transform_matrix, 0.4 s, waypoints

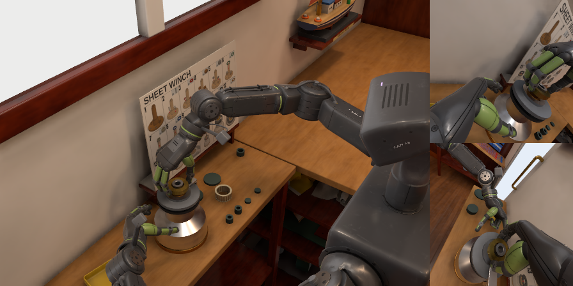R 537 29 184, 0 -2 -100, 34 94 -2, 46, tips 15 14 124, 24 75 125, 7 75 125, -9 41 59, -21 39 53. L 543 96 107, -12 -90 -43, -99 12 2, 88, tips 15 5 125, 24 -98 125, 7 -98 125, -10 -41 66, -21 -39 60. Base. Camera -53 669 979, 47 -64 -61, -81 -59 0
right matrix: -0.940 0.341 -0.001 0.537 0.341 0.940 -0.016 0.029 -0.005 -0.016 -1.000 0.184; gripper: 0.046; thumb: 0.015 0.014 0.124; index: 0.024 0.075 0.125; middle: 0.007 0.075 0.125; ring: -0.009 0.041 0.059; little: -0.021 0.039 0.053
left matrix: -0.030 -0.993 -0.118 0.543 -0.426 0.120 -0.897 0.096 0.904 0.023 -0.426 0.107; gripper: 0.088; thumb: 0.015 0.005 0.125; index: 0.024 -0.098 0.125; middle: 0.007 -0.098 0.125; ring: -0.010 -0.041 0.066; little: -0.021 -0.039 0.060
base: 0.000 0.000 0.000

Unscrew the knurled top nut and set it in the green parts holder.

right matrix: -0.939 0.343 -0.001 0.537 0.343 0.939 -0.016 0.029 -0.004 -0.016 -1.000 0.193; gripper: 0.032; thumb: 0.016 0.032 0.121; index: 0.023 0.066 0.124; middle: 0.006 0.066 0.123; ring: -0.010 0.042 0.056; little: -0.021 0.040 0.052
left matrix: -0.031 -0.993 -0.115 0.544 -0.428 0.117 -0.896 0.096 0.903 0.021 -0.428 0.107; index: 0.024 -0.098 0.126; middle: 0.006 -0.098 0.125; ring: -0.010 -0.041 0.065
base: 0.000 0.000 -0.001
